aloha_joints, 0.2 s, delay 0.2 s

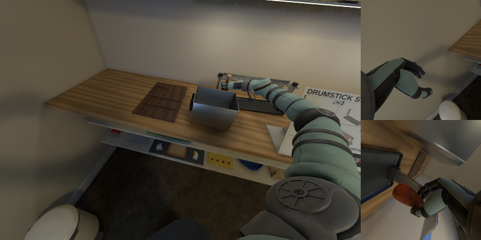R joints 46 84 -42 52 -27 44 10, 625 -622 1012, 87 -36 -34, 37 93 -3, 28, tips 11 17 105, 20 61 106, 5 56 106. L joints 146 86 -107 127 -138 113 -108, 462 273 1182, 25 2 -97, -71 -68 -20, 36, tips 13 -15 104, 20 -64 105, 5 -64 105. Torso joints 220. Base. Head -27 36. Camera 151 -41 1348, 62 -37 -69, -45 -89 7
[2.542, 1.496, -1.875, 2.218, -2.415, 1.968, -1.888, 0.45, 0.013, -0.015, 0.104, 0.020, -0.064, 0.105, 0.005, -0.064, 0.105, 0.802, 1.464, -0.734, 0.915, -0.477, 0.772, 0.173, 0.35, 0.011, 0.017, 0.105, 0.020, 0.061, 0.106, 0.005, 0.056, 0.106, 0.220, 0.000, 0.000, 0.000, -0.470, 0.627]

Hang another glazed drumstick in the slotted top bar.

[2.543, 1.496, -1.875, 2.218, -2.415, 1.968, -1.889, 0.45, 0.013, -0.015, 0.104, 0.020, -0.064, 0.105, 0.005, -0.063, 0.105, 0.801, 1.465, -0.734, 0.916, -0.477, 0.772, 0.173, 0.44, 0.012, 0.015, 0.105, 0.020, 0.063, 0.106, 0.006, 0.064, 0.106, 0.220, 0.000, 0.000, 0.000, -0.469, 0.627]
